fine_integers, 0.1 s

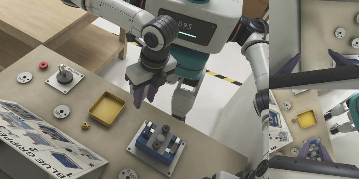R 435 -41 169, -1 0 -100, -79 61 1, 38. L 626 241 99, 0 0 -100, 0 -100 0, 128. Camera 811 6 702, -60 -13 -79, -34 93 10
43457,-4107,16918,13895,-28096,-63,3819,62564,24106,9879,-31410,-4,20,12800

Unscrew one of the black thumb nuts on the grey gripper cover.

43812,-2147,16818,7774,-30461,-124,3819,62565,24117,9887,-31417,-3,18,12800
